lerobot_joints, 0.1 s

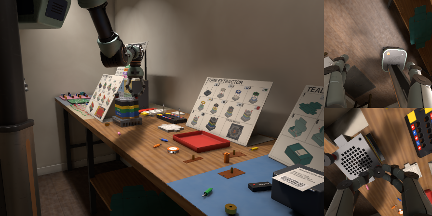R joints 30 6 72 5 -102 77, 571 -282 179, 0 0 -100, 20 -98 0, 17, tips 0 -17 145, 12 17 146, -12 17 146. L joints -5 24 123 27 -115 105, 367 309 221, 0 0 -100, 0 -100 0, 126, tips 0 75 145, 12 -74 147, -12 -74 147. Torso joints 891. Base. Camera -797 -615 350, 97 13 -18, 14 -99 0
{"right_j1.pos": 29.6, "right_j2.pos": 5.8, "right_j3.pos": 72.3, "right_j4.pos": 5.1, "right_j5.pos": -102.0, "right_j6.pos": 76.7, "right_grip.pos": 13, "right_thumb_x.pos": 0.0, "right_thumb_y.pos": -17.2, "right_thumb_z.pos": 145.2, "right_index_x.pos": 11.5, "right_index_y.pos": 16.7, "right_index_z.pos": 145.8, "right_middle_x.pos": -11.5, "right_middle_y.pos": 16.6, "right_middle_z.pos": 146.1, "left_j1.pos": -5.1, "left_j2.pos": 24.3, "left_j3.pos": 123.4, "left_j4.pos": 27.0, "left_j5.pos": -115.1, "left_j6.pos": 104.5, "left_grip.pos": 100, "left_thumb_x.pos": 0.0, "left_thumb_y.pos": 75.1, "left_thumb_z.pos": 145.4, "left_index_x.pos": 11.5, "left_index_y.pos": -74.1, "left_index_z.pos": 146.5, "left_middle_x.pos": -11.5, "left_middle_y.pos": -74.1, "left_middle_z.pos": 146.5, "t1.pos": 891.1, "forward.pos": 0.0, "left.pos": 0.0, "turn_left.pos": 0.0}

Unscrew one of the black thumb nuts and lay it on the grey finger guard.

{"right_j1.pos": 29.4, "right_j2.pos": 6.0, "right_j3.pos": 72.8, "right_j4.pos": 5.2, "right_j5.pos": -102.3, "right_j6.pos": 46.9, "right_grip.pos": 1, "right_thumb_x.pos": 0.0, "right_thumb_y.pos": -4.7, "right_thumb_z.pos": 140.3, "right_index_x.pos": 11.5, "right_index_y.pos": 8.8, "right_index_z.pos": 143.8, "right_middle_x.pos": -11.5, "right_middle_y.pos": 8.0, "right_middle_z.pos": 143.3, "left_j1.pos": -5.1, "left_j2.pos": 24.3, "left_j3.pos": 123.5, "left_j4.pos": 27.0, "left_j5.pos": -115.2, "left_j6.pos": 104.5, "left_grip.pos": 100, "left_thumb_x.pos": 0.0, "left_thumb_y.pos": 75.1, "left_thumb_z.pos": 145.4, "left_index_x.pos": 11.5, "left_index_y.pos": -74.1, "left_index_z.pos": 146.5, "left_middle_x.pos": -11.5, "left_middle_y.pos": -74.1, "left_middle_z.pos": 146.5, "t1.pos": 891.1, "forward.pos": 0.0, "left.pos": 0.2, "turn_left.pos": 0.0}
